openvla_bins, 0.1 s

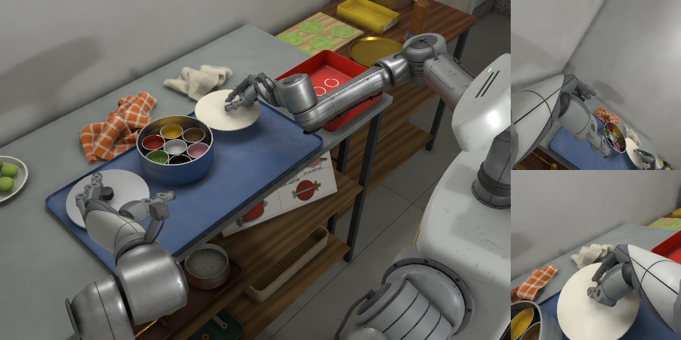R -68 -177 1469, -78 45 44, 0 -70 72, 4, tips 16 36 133, 17 65 134, 7 47 72, -11 45 63. L -197 29 886, 18 -44 88, 98 13 -14, 104, tips 9 10 133, 25 -112 135, 6 -113 135, -11 -113 131. Base. Camera 966, 1 -72 -70

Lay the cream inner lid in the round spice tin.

124 122 115 128 125 126 0 128 127 129 128 128 128 128 128 128 128 128 127 128 128 128 128 128 128 255 128 128 128 128 128 128 128 128 128 128 128 128 128 128 128
